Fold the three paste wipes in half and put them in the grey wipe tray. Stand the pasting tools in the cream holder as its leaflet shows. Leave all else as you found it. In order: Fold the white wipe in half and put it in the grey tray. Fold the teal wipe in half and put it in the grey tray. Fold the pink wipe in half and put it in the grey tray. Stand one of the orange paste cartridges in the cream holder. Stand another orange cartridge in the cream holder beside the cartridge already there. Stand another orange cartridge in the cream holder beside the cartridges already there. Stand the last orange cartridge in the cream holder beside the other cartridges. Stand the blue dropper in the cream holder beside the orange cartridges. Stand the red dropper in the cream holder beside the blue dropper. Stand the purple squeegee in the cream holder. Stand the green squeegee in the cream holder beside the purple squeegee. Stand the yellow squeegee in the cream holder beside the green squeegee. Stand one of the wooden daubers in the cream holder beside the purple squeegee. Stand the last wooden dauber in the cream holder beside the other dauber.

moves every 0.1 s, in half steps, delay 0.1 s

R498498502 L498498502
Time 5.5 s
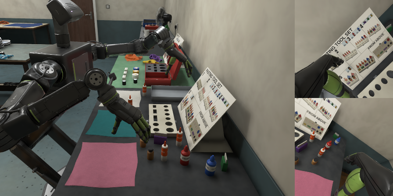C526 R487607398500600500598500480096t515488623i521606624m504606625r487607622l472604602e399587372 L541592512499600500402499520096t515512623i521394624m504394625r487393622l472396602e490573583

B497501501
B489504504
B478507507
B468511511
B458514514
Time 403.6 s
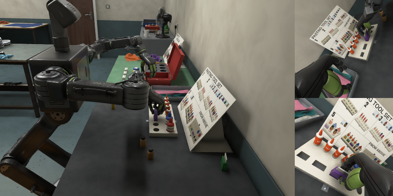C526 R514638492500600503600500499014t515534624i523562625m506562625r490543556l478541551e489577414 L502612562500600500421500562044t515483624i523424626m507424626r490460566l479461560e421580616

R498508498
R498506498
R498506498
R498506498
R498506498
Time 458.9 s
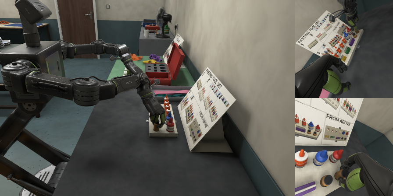C526 R514638465500600501571501430021t515530624i523566625m506566625r490542556l478542551e445580424 L481623545501600498422502562033t515477625i524429625m506428625r490460566l479461559e416584621

R498504498
R498506500
R498508500
R498508498
R498506498
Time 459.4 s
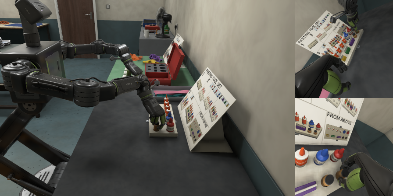C526 R514640465500600501571501430021t515530624i523566625m506566625r490542556l478542551e445581424 L481623545501600498422502562033t515477625i524429625m506428625r490460566l479461559e416584621

R498506498
R498508498
R498506498
R498504500
R498502500
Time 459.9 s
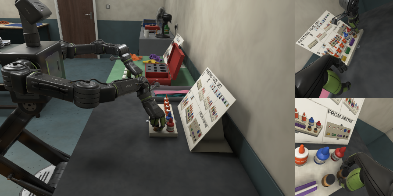C526 R514643465500600501571501430021t515530624i523566625m506566625r490542556l478542551e445582424 L481623545501600498422502562033t515477625i524429625m506428625r490460566l479461559e416584621

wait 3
Rt501506498i500497499m500498499
Rt501500500i500500501m500499500
Rt500498500i500502500m500502500
hold
Rt500499500i500502499m500502500
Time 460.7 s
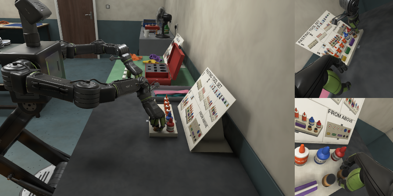C526 R514643465500600501571501430024t516528624i524567626m506567625r490542556l478542551e445582424 L481623545501600498422502562033t515477625i524429625m506428625r490460566l479461559e416584621

Rt500499500i500502500m500502500
R496498500i500501500m500501500
Rt500497500i500501500r500498503l500500502
Rt500495500i500502500m500502500r500498506l501498505
Ri500503500r500500505l500499503
